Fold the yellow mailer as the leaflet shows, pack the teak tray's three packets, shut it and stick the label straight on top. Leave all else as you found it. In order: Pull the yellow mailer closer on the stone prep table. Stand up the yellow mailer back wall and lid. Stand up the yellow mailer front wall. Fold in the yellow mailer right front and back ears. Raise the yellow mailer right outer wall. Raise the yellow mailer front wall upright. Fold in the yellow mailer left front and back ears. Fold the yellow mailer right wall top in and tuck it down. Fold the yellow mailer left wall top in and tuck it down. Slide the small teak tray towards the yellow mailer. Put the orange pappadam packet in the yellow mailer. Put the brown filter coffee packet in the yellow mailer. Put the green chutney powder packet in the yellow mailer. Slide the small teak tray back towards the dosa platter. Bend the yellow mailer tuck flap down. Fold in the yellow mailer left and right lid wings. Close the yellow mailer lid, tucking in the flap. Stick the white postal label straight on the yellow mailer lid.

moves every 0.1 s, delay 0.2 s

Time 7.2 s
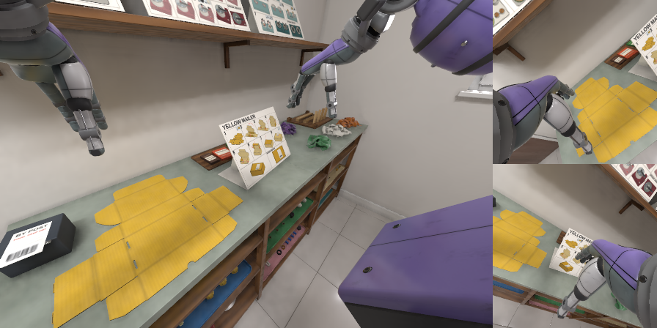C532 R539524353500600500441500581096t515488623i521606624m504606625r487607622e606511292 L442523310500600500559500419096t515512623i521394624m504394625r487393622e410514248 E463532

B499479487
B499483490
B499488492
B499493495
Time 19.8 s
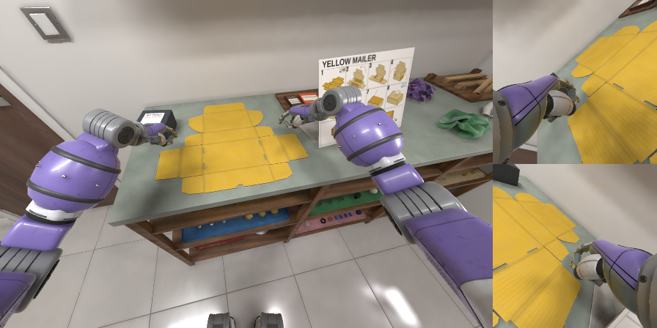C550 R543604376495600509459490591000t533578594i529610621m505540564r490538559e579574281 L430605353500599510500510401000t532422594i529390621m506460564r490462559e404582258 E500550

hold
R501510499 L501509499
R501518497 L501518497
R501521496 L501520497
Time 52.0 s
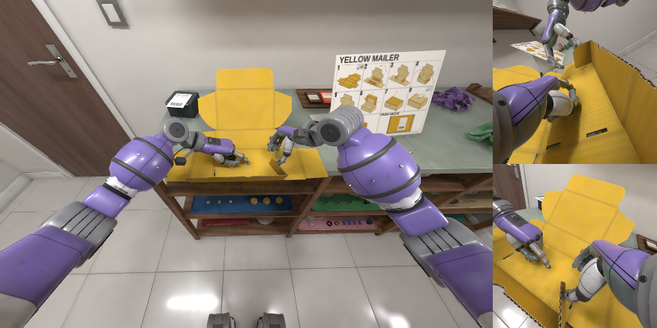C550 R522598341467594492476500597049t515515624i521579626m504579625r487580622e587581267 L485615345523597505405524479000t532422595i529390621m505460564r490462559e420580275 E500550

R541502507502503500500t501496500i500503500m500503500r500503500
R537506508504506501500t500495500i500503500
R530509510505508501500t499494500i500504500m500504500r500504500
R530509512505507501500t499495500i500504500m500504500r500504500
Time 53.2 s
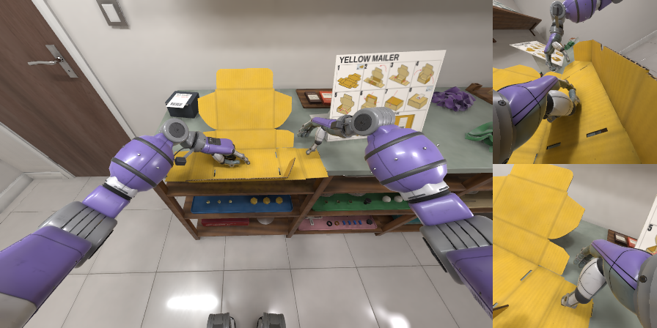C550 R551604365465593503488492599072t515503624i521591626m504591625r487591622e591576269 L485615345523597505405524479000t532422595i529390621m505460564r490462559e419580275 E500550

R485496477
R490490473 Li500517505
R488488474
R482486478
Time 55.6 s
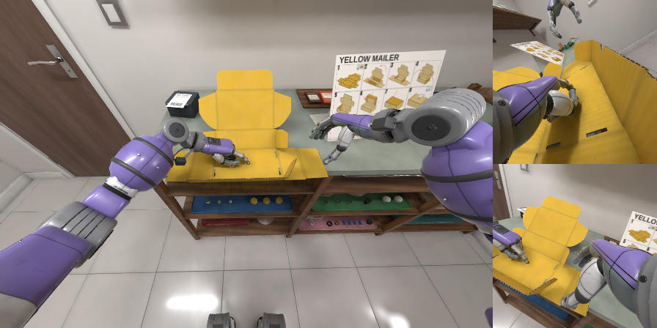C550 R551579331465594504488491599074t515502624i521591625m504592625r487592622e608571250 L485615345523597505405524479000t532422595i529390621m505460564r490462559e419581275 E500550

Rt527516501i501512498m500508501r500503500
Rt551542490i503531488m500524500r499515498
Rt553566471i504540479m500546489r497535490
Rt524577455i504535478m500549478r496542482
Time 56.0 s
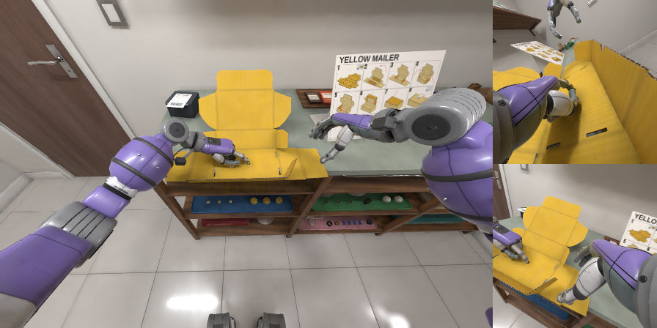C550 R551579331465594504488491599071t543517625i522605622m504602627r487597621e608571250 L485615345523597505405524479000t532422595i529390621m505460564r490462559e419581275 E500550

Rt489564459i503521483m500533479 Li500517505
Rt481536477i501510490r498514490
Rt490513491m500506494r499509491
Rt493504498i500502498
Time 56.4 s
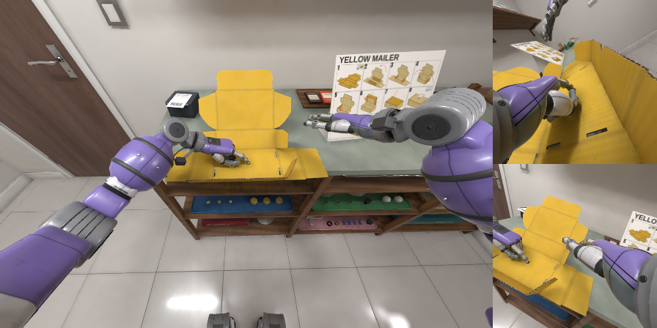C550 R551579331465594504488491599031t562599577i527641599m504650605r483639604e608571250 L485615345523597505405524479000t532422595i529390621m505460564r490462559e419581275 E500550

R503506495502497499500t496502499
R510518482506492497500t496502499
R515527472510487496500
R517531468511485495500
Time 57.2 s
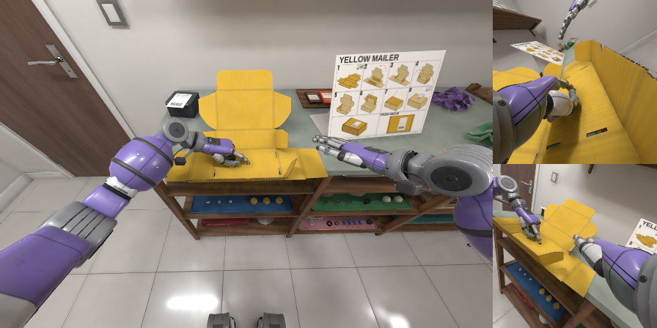C550 R559593316471594515462474589029t555604574i527643597m504654602r482645597e615568222 L485615345524597505405524479000t532422595i529390621m505460564r490462559e419581275 E500550

R516530475511485495500
R516531475511485495500
R512536480510487496500
R505547488509490499500 Li500518504
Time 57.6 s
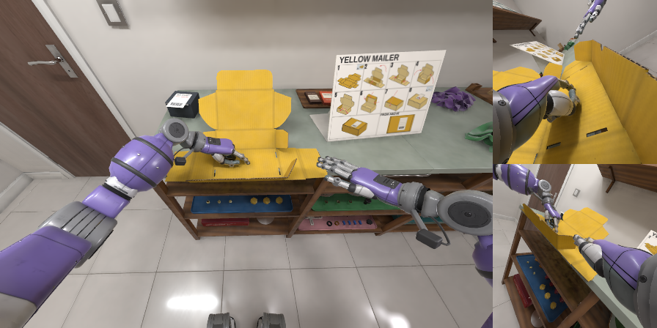C550 R566605305473593524443464574029t555604574i527643597m504654602r482645597e612568206 L485615345524597505405524479000t532422595i529390621m505460564r490462559e419581275 E500550

R497555495507493502500
R493557500505495503500
R490547507504496503500 Li500517504
R488531519
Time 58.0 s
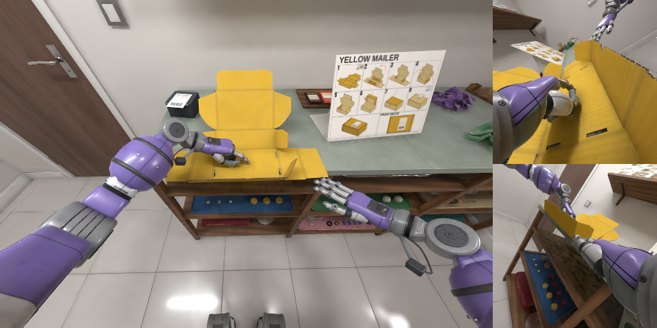C550 R566626302468590531436456563029t555604574i527643597m504654602r482645597e602580203 L485615345523597505405524479000t532422595i529391621m505460564r490462559e419580275 E500550

R487514529501499501500
R488504533
R491496527
R496486515
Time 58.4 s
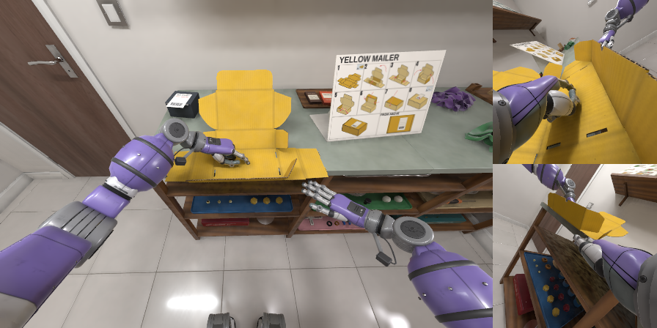C550 R561634312465588532436453560029t555604574i527643597m504654602r482645597e597588213 L485615345523597505405524479000t532422595i529390621m505460564r490462559e419580275 E500550

R499478505500500499500
R499474501499498498500
R499473502498495497500
R497472504497492497500
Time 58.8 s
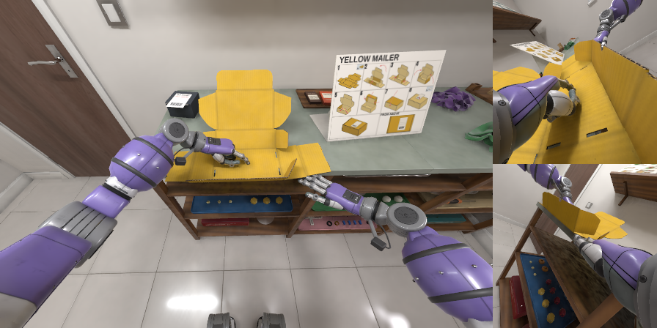C550 R560627316467589531434454560029t555604574i527643597m504652604r483645597e601586216 L485615345523597505405524479000t532422595i529390621m505460564r490462559e419581275 E500550

R496472505496490496500m500502498
R494472506496488495500m500502497
R491475506496488494500
R487479506496488494500
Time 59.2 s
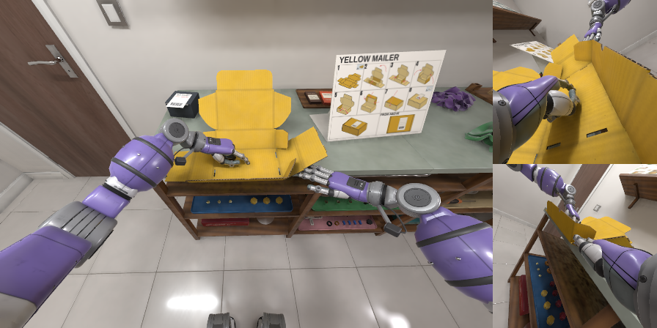C550 R559616317469593522424462553028t555604574i527641599m504652603r483645597e608579225 L485615345523597505405524479000t532422595i529391621m505460564r490462559e419580275 E500550

R485482506496489494500i500503497 Li500516505
R483486505497491494500i500503497
R483491506499493495500i500503497m502503497
R486496507502495495500
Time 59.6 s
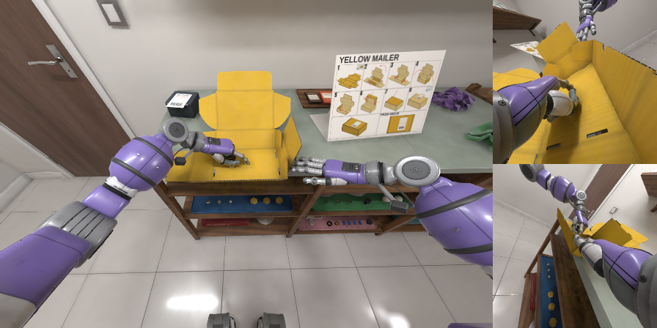C550 R553608319475596512414473542029t555604574i527643597m503652603r483645597e610575236 L485615345523597505405524479000t532422595i529391622m505460564r490462559e419580275 E500550

R488499509504496495500i500499500 Li499515504
R489500509505496494500i500498502m502504496
R490501508504497495500m501504495
hold
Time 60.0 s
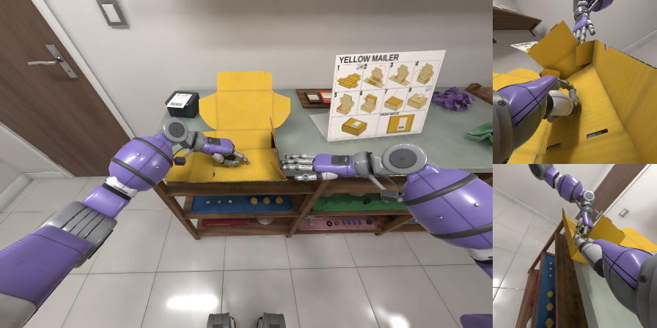C550 R549607322482597515409478536029t555604574i527644596m505652604r483645597e608576242 L485615345523597505405524479000t532422595i529391622m505460564r490462559e419580275 E500550

R497501502501499499500m501504495 Li500514503
hold
R505502499498501501500
R519503495494502505500m501503495
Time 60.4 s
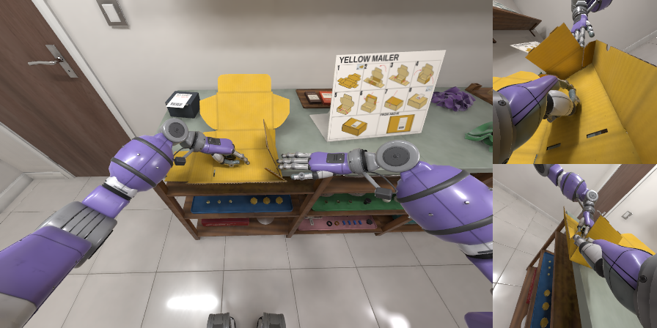C550 R548607323483597517408478534030t555604574i527643597m504654602r483645597e607576243 L485615345523597505405524479000t532422595i529391621m505460564r490462559e419581275 E500550

R532509492493503508500
R536519492496504507500m502501497 Li500514504
R533521486499506504500m501501497
R528510474500507501500
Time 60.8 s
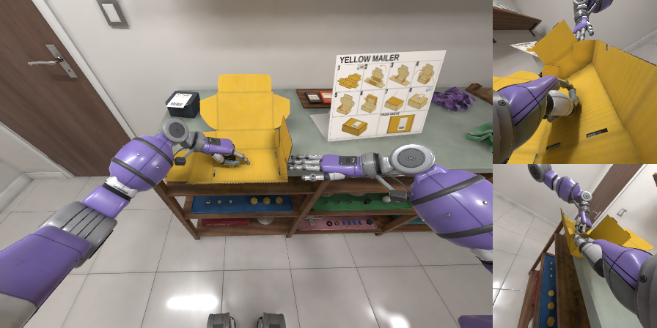C550 R558611320475596511412473539030t555604574i527643597m505655601r483645597e609575238 L485615345523597505405524479000t532422595i529390621m505460564r490462559e419581275 E500550

R521494463499507498500m499501498
R513477461498506495500
R503463470496505494500m499502498
R495452487495504493500m500502498
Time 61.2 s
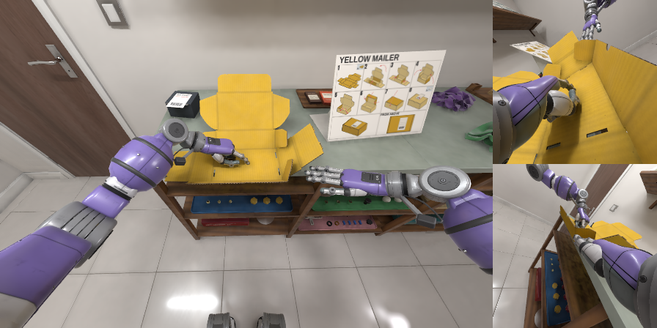C550 R567609308478597513416474548029t555604574i527643597m505653603r483645597e616567221 L485615345523597505405524479000t532422595i529390621m505460564r490462559e419581275 E500550

R490446500494503492500m500502497
R489442505494503491500
R491454504495502493500
R495474502497501496500m500502498
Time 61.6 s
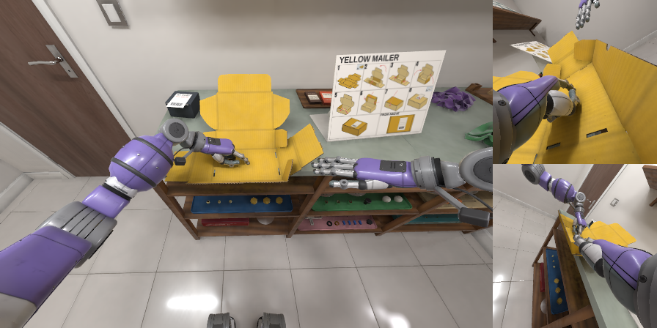C550 R565588304489599507417487554029t555604574i527643597m505653603r483645597e623550225 L485615345523597505405524479000t532422595i529390621m505460564r490462559e419580275 E500550

Rm500502498
Rm500502497
Rm500501498
Li499514505
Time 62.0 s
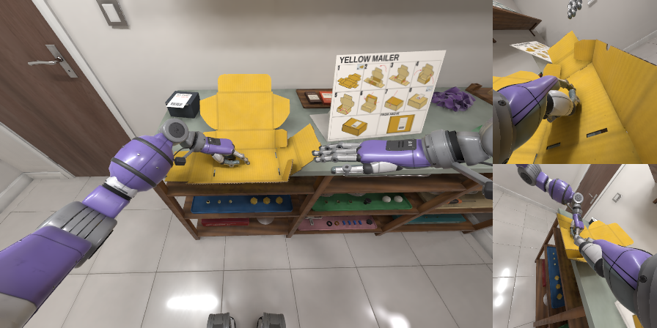C550 R564581305493600504417492555030t555604574i527643597m505654602r483645597e625543228 L485615345523597505405524479000t532422595i529390621m505460564r490462559e419580275 E500550

Rm500502497
Rt509494503i499496504m500501498
Rt522471518i497486514m500495505r501495505 Li500513504
Rt517442536i496477520m499475516r502486513 Li500514504
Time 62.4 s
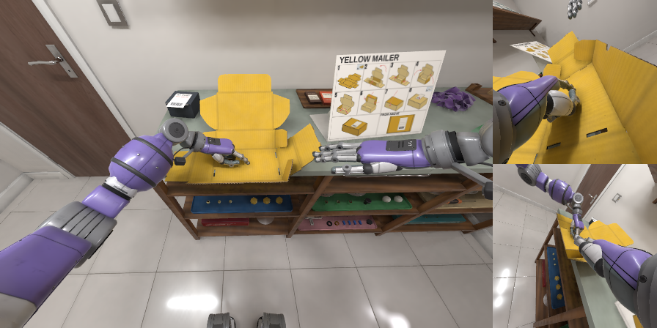C550 R564581305493600504417492555029t557603575i526642598m505652605r483645597e625543228 L485615345524597505405524479000t532422595i529390622m505460564r490462559e419580275 E500550

Rt485418545i496468522m499462518r503477518
Rt444416533i497478513m500467512r504472517
Rt447440515i498488506r503483509
Rt464468500i499495502m500492501r502486506
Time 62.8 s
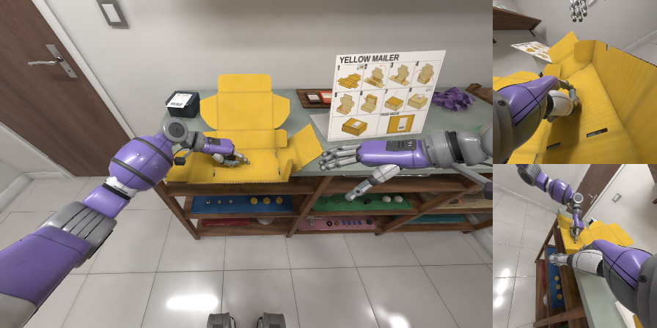C550 R564582305493600504417492555077t553521623i522611622m504615624r486622616e625543228 L485615345524597505405524479000t532422595i529390622m505460564r490462559e419580275 E500550

Rt486486497m500495500r501492503 Li500514503
Rt493494498r500494502
Re499507499 Li500512503
Re496519500 Li500513503
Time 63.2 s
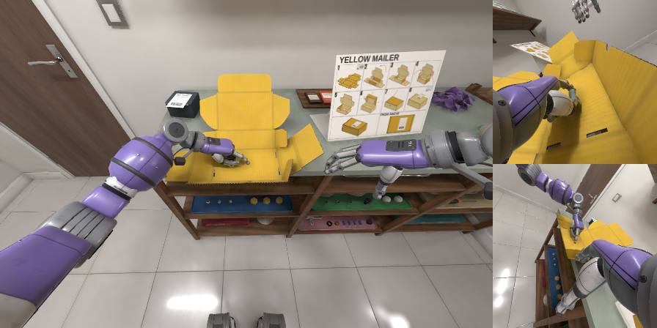C550 R564582305493600504417492555096t517489623i521606624m504606625r488607622e625543228 L485615345524597505405524479000t532422595i529390621m505460564r490462559e419580275 E500550

Re493528501
Re491532503
Re492525503
R500500501500500500500 Li499514504
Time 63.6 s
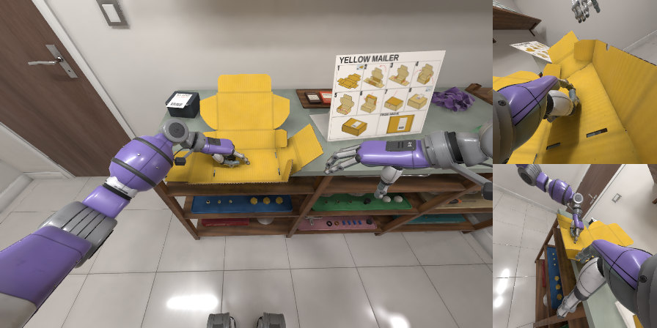C550 R564582305493600505417491555096t515488623i521606624m504606625r487607622e622553229 L485615345523597505405524479000t532422595i529390621m505460564r490462559e419581275 E500550

R500500501
Li499515504
hold
Li499515505
R493500502499503499500t500504501i500496501m500496500r500496500
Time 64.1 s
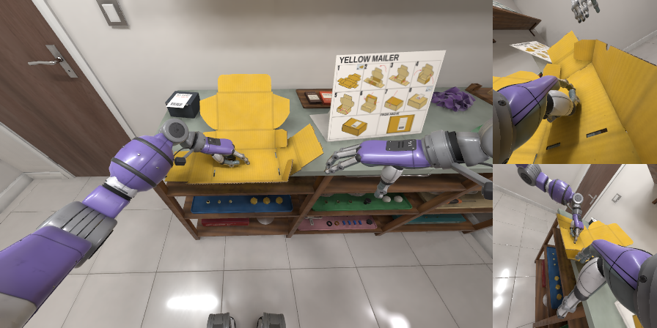C550 R564582305493600505417491555096t515488623i521606624m504606625r487607622e621556229 L485615345523597505405524479000t532422595i529390621m505460564r490462559e419581275 E500550

R480500506496510498500t500510503i500491503m500496501e503487517
R468500509494515497500t500503501i500495501m500496500e499492531 Li500514504
R463500510493518496500t500505501i500497501m500499500r500497500e489510542
R461500511493519496500t500514502i500493501m500496500r500495500
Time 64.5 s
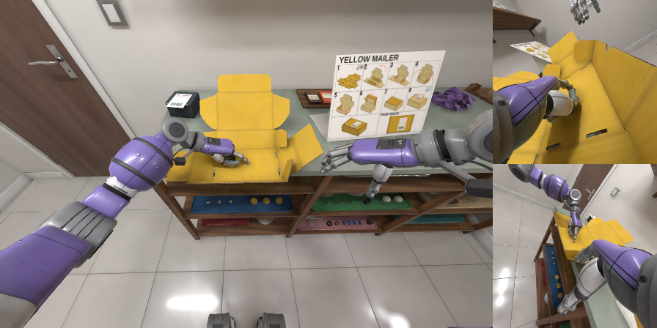C550 R557582306496600500423497564092t515494625i521600626m504602626r487603622e621553235 L485615345523597505405524479000t532422595i528390622m505460564r490462559e419581275 E500550

R460499512493519496500t500502500i500503499r500497500
R461499513493519496500t500500499i500504498m500495500r500495500
R461499514493519496500t500497498m500495500
R460500514493519496500i501500498m500495500r500495500
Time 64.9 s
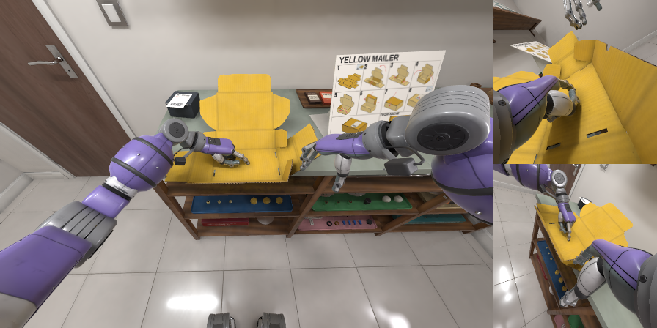C550 R541582310501600490443508582082t515499625i520595627m504598625r488598622e610564257 L485615345523597505405524479000t532422595i529390622m505460564r490462559e419580275 E500550

R460500514493519495500t500503500i501497498m500496500e456504550
R461500514493518495500t500512501i500499500m500496500e461491546
R460500515493518495500t500501500i500505499m500499500r500499500e462483544
R462506514493518496500t500503499i500498499m500495500r500495500e466480536
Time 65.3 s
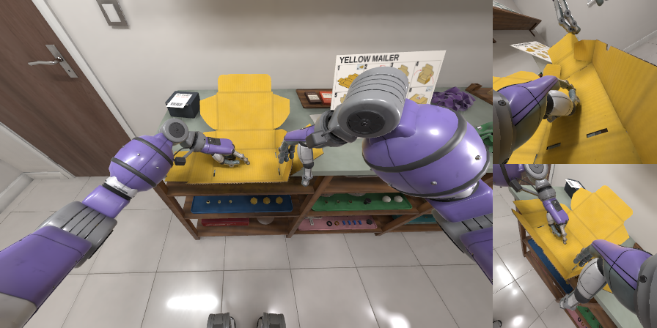C550 R525581316503598479468521592075t515503625i521593626m504593625r488593622e593566278 L485615345523597505405524479000t532422595i529390622m505460564r490462559e419580275 E500550

R465519514494517497500i500493499e472482527
R472534512495513497500t500507500i500499500m500497500r500497500e480490516
R483548507497507499500t500501500i500499500r500499500e491507502
R493548505i500497500e499516492
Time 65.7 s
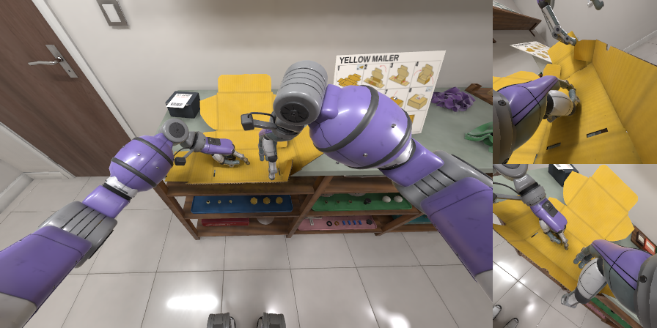C550 R511589321503595470491531595068t515506624i521591626m504588625r488589622e580559290 L485615345523597505405524479000t532422595i529390621m505460564r490462559e420581275 E500550

R498538510
R499521518
R499511522 Li500513504
R500505522
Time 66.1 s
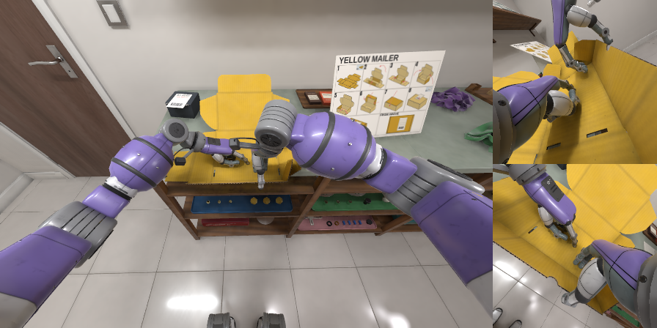C550 R509604326503595468492532595069t515504624i521588626m504588625r488589622e579564288 L485615345523597505405524479000t532422595i529390621m505460564r490462559e419581275 E500550

R500505520t500503501
R500507515
R500509508t499504501
R501510503
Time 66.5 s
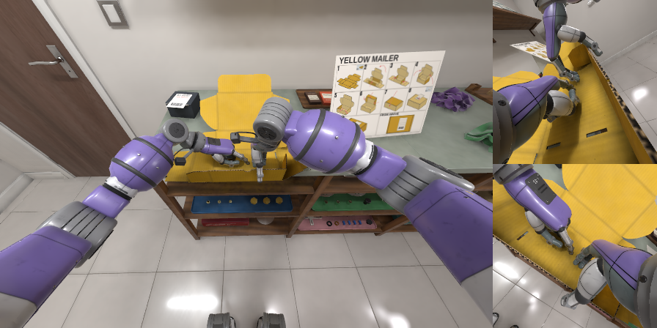C550 R509606332502595469492531595070t515503624i521588626m504588625r488589622e576563289 L485615345523597505405524479000t532422595i529390621m505460564r490462559e420581275 E500550

R500511501t499504500
R501512500t500505500i500499500m500499500r500496500 L499504499
R501512499t501511500i500496500m500498500r500494500 L497494500
Rt501514500i500495500m500498500 L495481501499500504500i501513503
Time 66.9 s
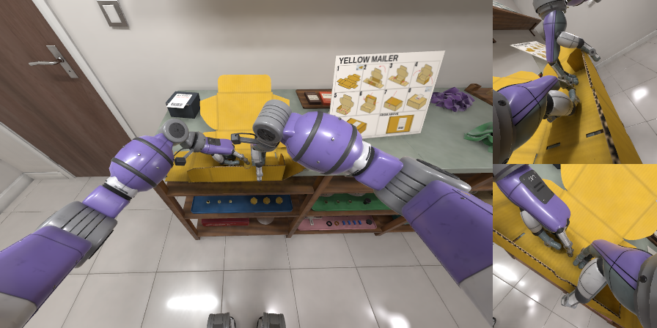C550 R509607334501596471492529595067t515504624i521585625m504587625r488588622e576564289 L485615345523597505405524479000t532422595i528391622m505460564r490462559e420581276 E500550

Rt500509500i500498500m500499500 L491470499499497504500i500511502
Rt500505501i500499500m500501500 L486462495499493503500i500496499
Rt500502501i501500500 L479459487498487504500i500489497
Rt500501501i501501501 L475459482497483506500i500488497
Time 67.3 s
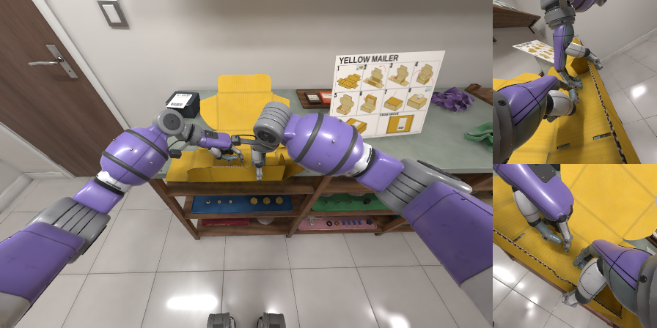C550 R509607334501596472492528596063t515507624i520585625m504585625r488583622e577565289 L482604344519598505405519475000t532422595i529403625m505460564r490462559e415577276 E500550

Rt500502501 L474462479496482506500i500492498
Ri501502501 L475466479496481504500i500496499
Rt500503500m500502500 L476476479495481501500
R501511498 L478485479494481499500
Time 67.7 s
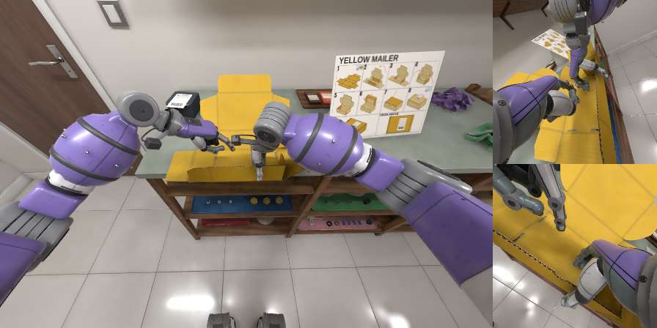C550 R509607334501596472492528596068t515502624i521584625m504586625r488583622e577565289 L471588335510599505414511451000t532422595i529390622m505460564r490462559e402571270 E500550

Rt500503500 L478493479493482497500
L479496479493482496500e476491473
L481498480493482495500e477490473
L482498481493482495500
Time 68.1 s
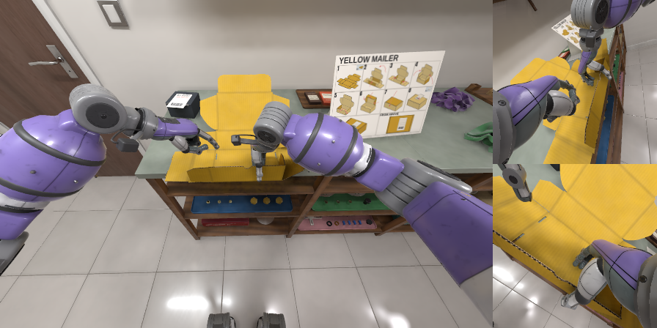C550 R509607334501596472492528596067t515503624i521584625m504586625r488583622e577565289 L462584326513599500430509429000t532422595i529390622m505460564r490462559e392568260 E500550

Ri500504500 L482498481493482495500
L485498485494485496500
L491499491
L497500499499497500500
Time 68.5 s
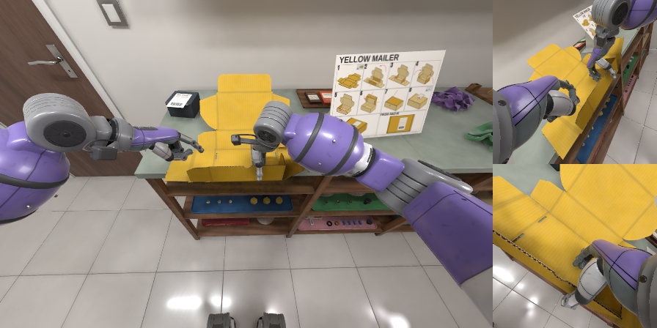C550 R509607334501596472492528596067t515503624i520584625m504586625r488583622e577565289 L455582318520598495450506413000t532422595i529390622m505460564r490462559e385563249 E500550

hold
hold
L500501501t500500501
Lt500511512i498501500m500502508r500501502
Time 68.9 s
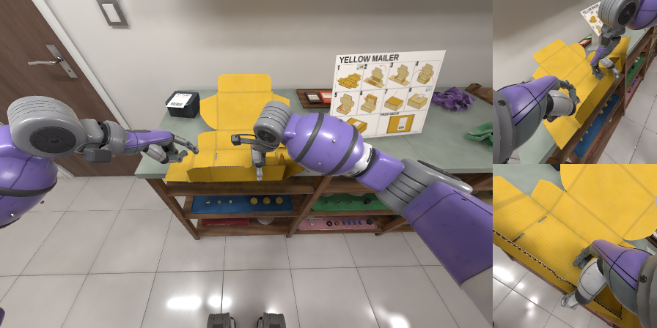C550 R509607334501596472492528596067t515503624i520584625m504586625r488583622e577564289 L454582317520598495453506412000t532422595i529390622m505460564r490462559e384562248 E500550

Lt496532526i495502502m500495533r500504519
Lt490568529i493507503m499469554r499480554
Lt487573517i494505502m498435549r498445559
Lt487552504i497502501m499441527r498429538
Lt491528496i499500500r499455510
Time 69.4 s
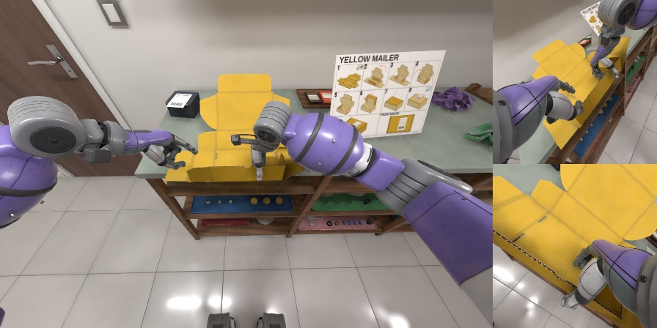C550 R509607334501596472492528596067t515503624i520584625m504586625r488583622e577564289 L454582317520598495453505412034t527469625i523394624m505445611r489459599e384562248 E500550

Lt495512497i500499500m500487499r500483499
Lt498507498r500491499
hold
Lt500502500
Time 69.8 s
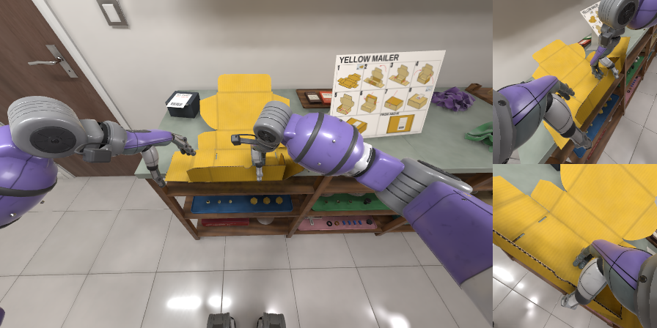C550 R509607334501596472492528596067t515503624i520584625m504586625r488583622e577564289 L454582317520598495453505412096t515509623i521394624m504395625r488400622e384562248 E500550

hold
hold
L501502502499498499500t500494501i500502500m500502500r500502500
L503504502498496498500t500490501i500507501m500508500r500507500
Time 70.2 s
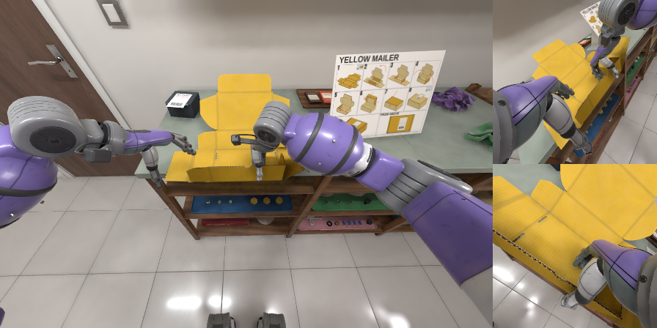C550 R509607334501596472492528596067t515503624i520584625m504586625r488583622e577564289 L454582317520598495453505412096t515512623i521394624m504393625r488393622e384562248 E500550

L503505502498495498500t500492501i500508501m500506500r500510500
L503505503498495498500t500494500i500507500m500506500r500510499
L503505503498495498500t500496500i500506500m500506500r500504500
L503505503498494498500t500494500i500506500r500504500
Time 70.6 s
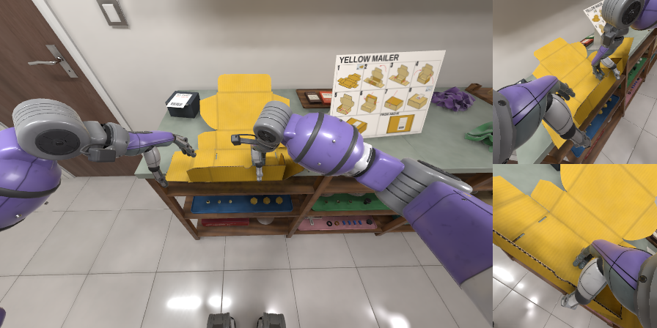C550 R509607334501596472492528596067t515503624i520584625m504586625r488583622e577564289 L455583317523597494457505410087t515503624i521402625m504400625r488402622e385563248 E500550

L503504502498494498500i500505500m500506500r500504500
L504505502498495498500t500495500i500506500m500505500
L504505502498495498500m500505500r500505500
L503505503499495498500t500495500i500505500m500505500r500505500
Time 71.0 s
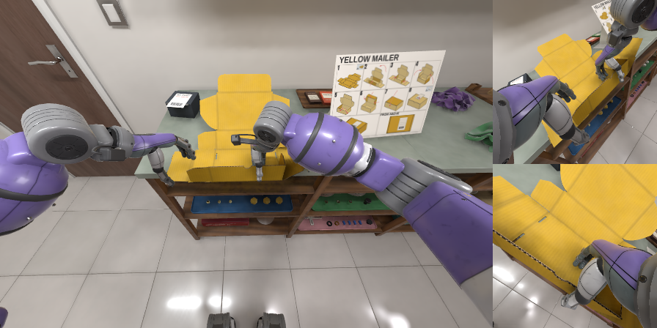C550 R509607334501596472492528596067t515503624i520584625m504586625r488583622e577564289 L457585318526596494465503406074t515497624i521409625m504407625r488408622e386565248 E500550

L503506503499495498500m500505500r500505500
L504506503498494498500t500495500i500505500m500505500r500505500
L504507504498494498500t500496500m500505500r500505500
L504508505498495498500t500495500i500504500m500501500r500506500
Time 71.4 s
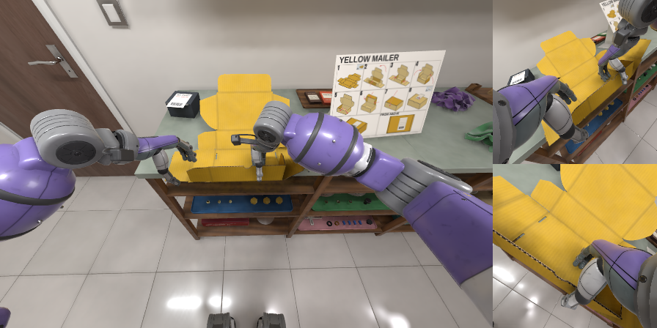C550 R509607334501596472492528596067t515503624i520584625m504586625r488583622e577564289 L458587318530595494472503404063t515492624i521415625m504413625r488413622e387568248 E500550

L503512507498495498500t501481498i500511499m500505499
L503517512498495498500t500497500i500503500m500504500
L503528521499497499500t500487499i500508500m500506500
L503536531t499507501i500496501m500502501
